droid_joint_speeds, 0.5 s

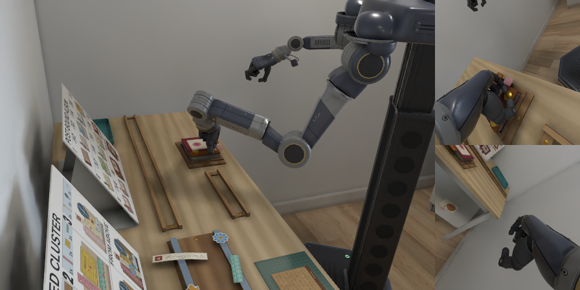R joints 105 75 -101 110 82 -33 -36, 437 -396 141, 33 -17 -93, 83 53 20, 20, tips 16 23 106, 17 72 107, 6 44 74, -10 40 66, -21 39 59. L joints 10 33 -12 72 44 -99 -79, 498 109 32, 1 0 -100, -1 100 0, 8, tips 21 -30 107, 18 -62 108, 7 -45 63, -10 -42 56, -22 -41 51. Torso joints 590. Base. Camera 235 1258 639, 19 -88 -44, -97 -23 4

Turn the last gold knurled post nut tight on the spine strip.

[0.00, 0.00, 0.00, 0.00, 0.00, 0.00, 0.00, 0.80, 0.000, 0.000, 0.000, 0.000, 0.000, 0.000, 0.000, 0.000, 0.000, 0.000, 0.000, 0.000, 0.000, 0.000, 0.000, 0.00, 0.00, 0.00, 0.00, 0.00, 0.00, 0.00, 0.87, 0.006, 0.042, 0.018, -0.010, -0.046, 0.022, 0.000, 0.001, 0.006, 0.000, 0.002, 0.006, -0.001, 0.001, 0.003, 0.000, 0.000, 0.000, 0.000]
